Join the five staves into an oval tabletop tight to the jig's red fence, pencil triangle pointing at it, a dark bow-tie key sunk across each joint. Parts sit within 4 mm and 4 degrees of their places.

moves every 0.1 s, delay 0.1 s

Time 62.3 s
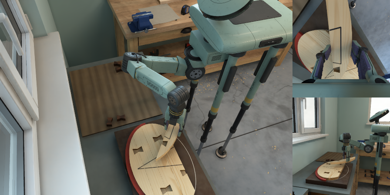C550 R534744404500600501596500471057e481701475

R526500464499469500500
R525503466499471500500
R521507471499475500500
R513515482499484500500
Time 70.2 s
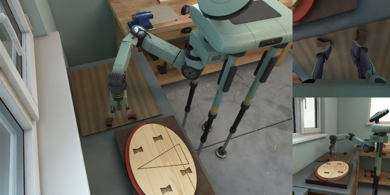C550 R465756441500600500401500488057e486696529

R497500498500492500500
R494500497500484500500
R491500496500476500500
R489500496500471500500
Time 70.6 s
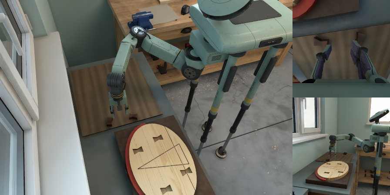C550 R464756440500600500403500476057e486697528

R488500495500470500500
R488500495500470501500
R489500495500469501500
R488500495500468500500
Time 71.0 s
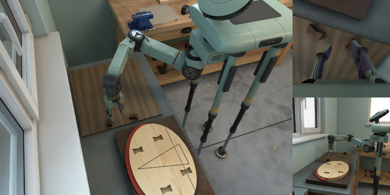C550 R459756438500600500423500437057e483701525

R488500495500469500500
R488500495500469500500
R489500495500469501500
R489500495500470501500
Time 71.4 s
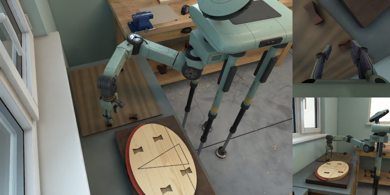C550 R454756436501600500460500408057e481705521

R490500496500474500500
R492500496500480500500
R496500498500489500500
hold
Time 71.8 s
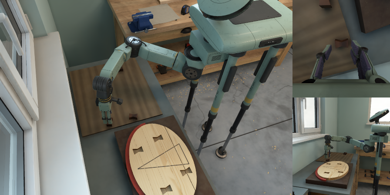C550 R449756434500600500498500400057e480707518

hold
hold
R500508500500499501500
R500516500
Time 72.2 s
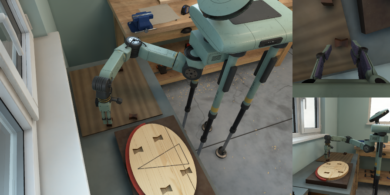C550 R449756434500600500501500400057e480707518

R500519500499498500500
R499517500
R500511500500499500500
hold
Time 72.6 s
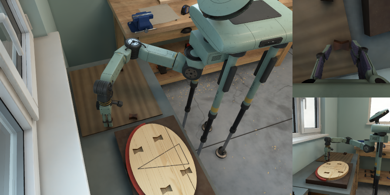C550 R449763434500600500504500400057e479711519

hold
R500499500500500500478
hold
R500500500
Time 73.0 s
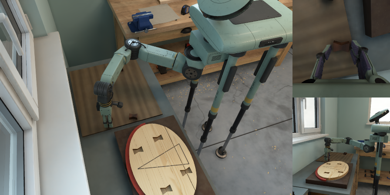C550 R449764434500600500504500400056e479711519

hold
hold
hold
hold
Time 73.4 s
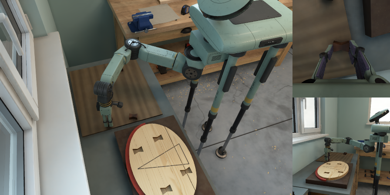C550 R449764434500600500504500400045e479711519

hold
hold
hold
R500493500
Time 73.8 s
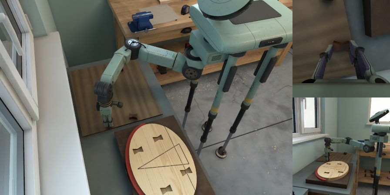C550 R449764434500600500504500400045e479711519

R500484500
R500469500
R501457498500501500500
R509454489500508500500
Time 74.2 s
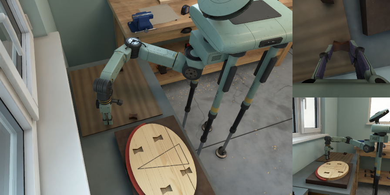C550 R449757434500600500504500400045e480707518

R518459479500516500500
R526476469501523500500
R531493463500527499500
R533500460500529499500
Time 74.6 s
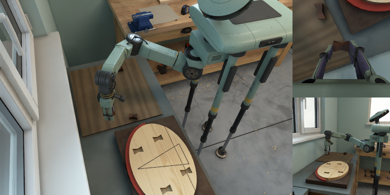C550 R456741425499600500482500402045e481697511

R533500460500530500500
R534500460500531500500
R534501461499531500500
R533500461499530500500
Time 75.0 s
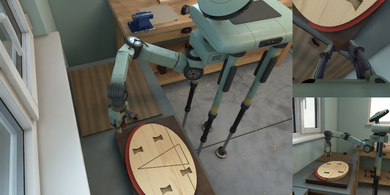C550 R471741408500600501441501419045e481692497

R533500461499530500500
R530501464500527500500e504502466
R525503470500523500500e502509470
R518509479499516499500
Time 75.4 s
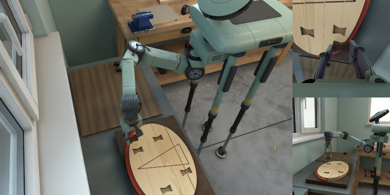C550 R485741392499600501413500451045e484690481

R509515489499509500500
R503516496
R501513499
R500508500
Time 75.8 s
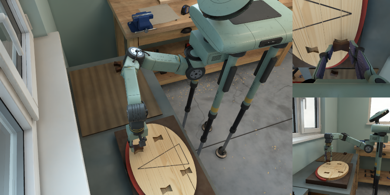C550 R490746385500600500406500466045e484693476

hold
hold
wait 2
R500503502
R499506503
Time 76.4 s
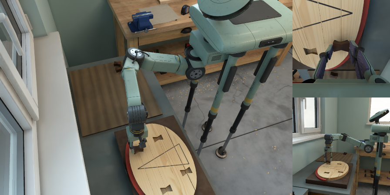C550 R490748385500600500406500466045e483694476

R499506503
R500504501
R500503500
R500504500
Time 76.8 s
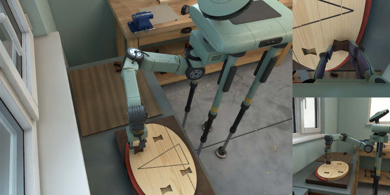C550 R490751386500600500406500466045e483695477

R500506500
R500506500
R500504500
hold
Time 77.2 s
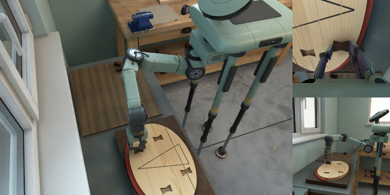C550 R490753386500600500406500466045e483696477

hold
hold
R500503500
R500505500
R500505500
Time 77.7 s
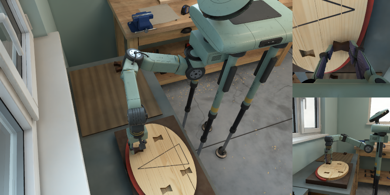C550 R490754386500600500406500466045e482696477

R500504500
hold
hold
R500502500500501499515
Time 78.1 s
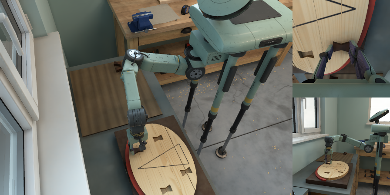C550 R490755386499600500406499466045e482697477

hold
hold
hold
hold
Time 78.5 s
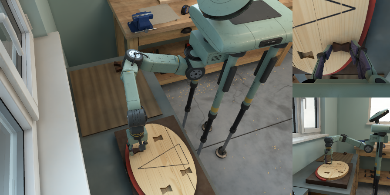C550 R490756386500600500406500467058e482697477

hold
R500495501
R500488501
R498482511500502500500
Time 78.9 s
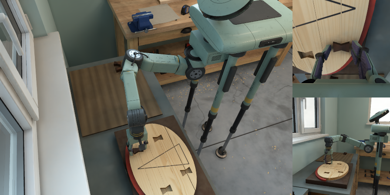C550 R490755386500600500406500467060e482697477

R496478527500505500500
R494481543500508500500
R493491554501510500500
R491499560501511500500e500499558
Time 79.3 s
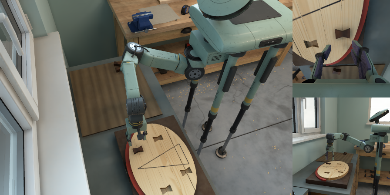C550 R489747397500600499404500474060e482692488

R491500562501512500500e499513560
R492500561501512499500e503514560
R491501562501512499500e510508561
R493507555501510499500
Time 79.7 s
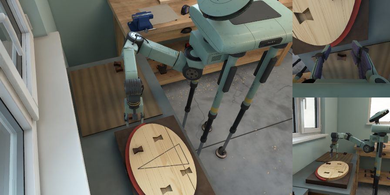C550 R485746423499600499400499491060e483694514

R495518543501508499500
R496525529501506500500
R498523513
R500515503
